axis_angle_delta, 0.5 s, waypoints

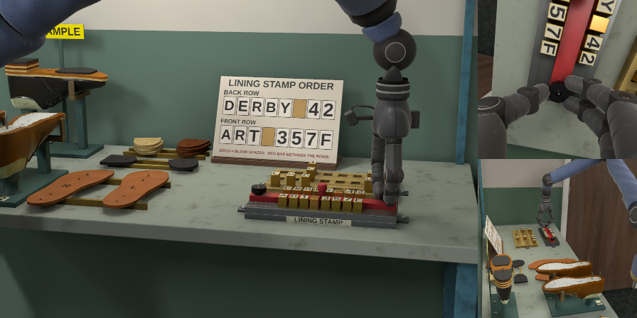R 350 -954 858, 0 0 -100, 100 3 0, 17, tips 0 -22 175, 15 19 177, -15 18 177. Base. Camera -1084 -784 1294, 96 7 -25, 7 -100 -1

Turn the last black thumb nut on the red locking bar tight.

position: -0.1 0.0 0.2; rotation: -0.01 -0.01 -1.00 10.7; gripper: 0.2; thumb: 0.0 2.4 -1.1; index: 0.0 -2.0 -0.8; middle: 0.0 -2.0 -0.8
base: 0.0 0.0 0.1
